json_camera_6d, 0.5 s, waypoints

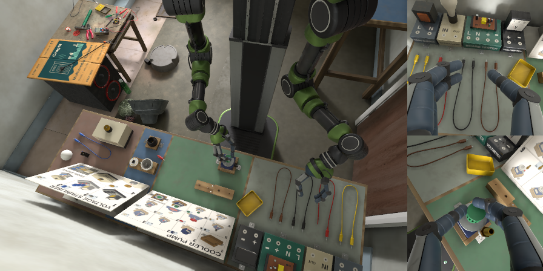R 113 99 1037, 39 87 30, -78 48 -39, 15, tips 0 -20 145, 12 5 145, -12 21 146. L 396 225 856, -13 91 40, -95 -23 22, 39, tips 0 29 146, 12 -28 147, -12 -28 146. Base. Camera 1912, -12 -39 -91
{"right": {"position": [0.113, 0.099, 1.037], "rotation": [0.483, 0.084, -0.871, -0.785, 0.482, -0.389], "gripper": 0.015, "thumb": [0.000, -0.020, 0.145], "index": [0.012, 0.005, 0.145], "middle": [-0.012, 0.021, 0.146]}, "left": {"position": [0.396, 0.225, 0.856], "rotation": [-0.296, 0.351, -0.888, -0.947, -0.232, 0.224], "gripper": 0.039, "thumb": [0.000, 0.029, 0.146], "index": [0.012, -0.028, 0.147], "middle": [-0.012, -0.028, 0.146]}, "base": [0.000, 0.000, 0.000]}

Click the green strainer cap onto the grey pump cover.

{"right": {"position": [0.114, 0.100, 1.043], "rotation": [0.483, 0.085, -0.871, -0.785, 0.482, -0.389], "gripper": 0.000, "thumb": [0.000, -0.010, 0.142], "index": [0.012, 0.001, 0.144], "middle": [-0.012, 0.010, 0.142]}, "left": {"position": [0.396, 0.224, 0.856], "rotation": [-0.296, 0.351, -0.888, -0.947, -0.232, 0.224], "gripper": 0.040, "thumb": [0.000, 0.029, 0.146], "index": [0.012, -0.028, 0.147], "middle": [-0.012, -0.028, 0.147]}, "base": [0.000, 0.000, 0.000]}
